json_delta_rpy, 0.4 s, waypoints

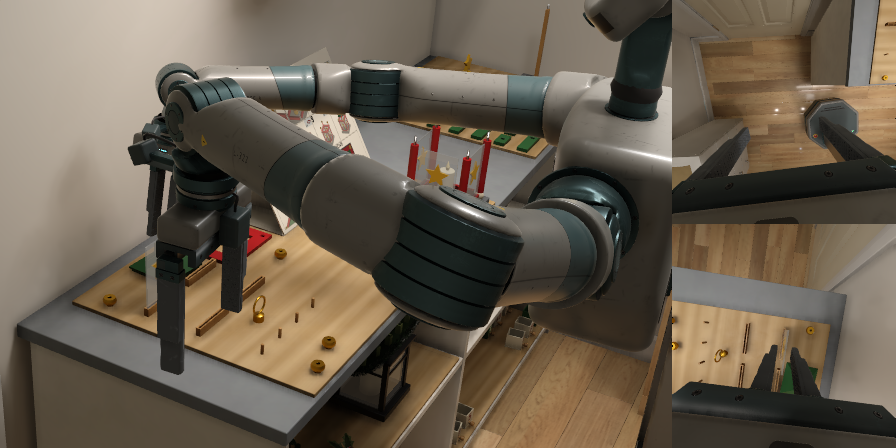R 796 -66 161, 2 17 -98, 100 -9 0, 25. L 427 477 391, 0 0 -100, 0 -100 0, 128. Base. Camera -44 1377 1068, 30 -83 -47, -92 -38 8

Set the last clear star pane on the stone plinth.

{"right": {"position": {"x": -0.3, "y": 0.2, "z": -27.6}, "rotation": {"roll": -0.1, "pitch": 0.0, "yaw": 0.0}}, "left": {"position": {"x": 0.0, "y": 0.6, "z": -0.3}, "rotation": {"roll": 0.1, "pitch": -0.1, "yaw": 0.0}}}
